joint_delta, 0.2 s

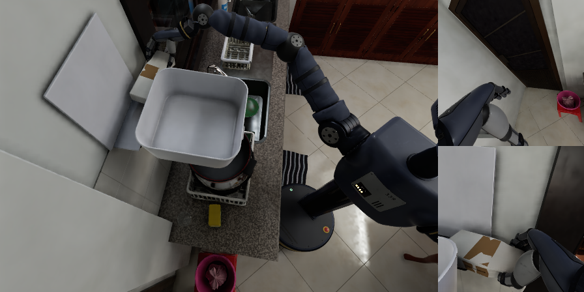R joints 14 114 -14 51 132 -46 10, 448 -788 1528, 58 12 -80, 58 -75 31, 49, tips 17 10 125, 21 76 126, 4 72 126, -13 73 122, -28 69 109. L joints 144 32 -98 64 103 -97 32, 537 225 1660, 0 0 -100, -100 0 0, 96, tips 15 12 123, 21 -106 124, 4 -106 125, -13 -107 122, -28 -104 102. Torso joints 924. Camera 603 -151 2105, -21 -36 -91, -81 58 -4

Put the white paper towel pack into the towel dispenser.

R418501563488528508487485t499512500i500496499m500497499r500498500l501498500 L500500500499500500499500
